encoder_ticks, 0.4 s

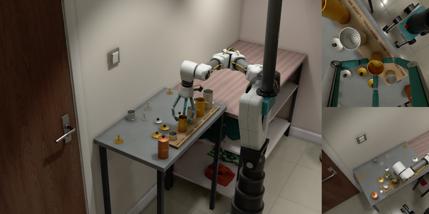R joints 85 46 -78 139 86 -98 -17, 432 -101 93, 8 1 -100, -33 94 -2, 47, tips 0 -28 199, 26 16 199, -27 16 199. Torso joints 325. Base. Camera -365 1523 1223, 43 -75 -51, -87 -50 0
3018,2566,1156,3630,3029,932,1853,47,0,-28,199,26,16,199,-27,16,199,325,0,0,2048

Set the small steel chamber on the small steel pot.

3075,2530,1199,3536,3093,895,1801,73,0,-42,200,37,22,199,-36,21,199,325,0,0,2048
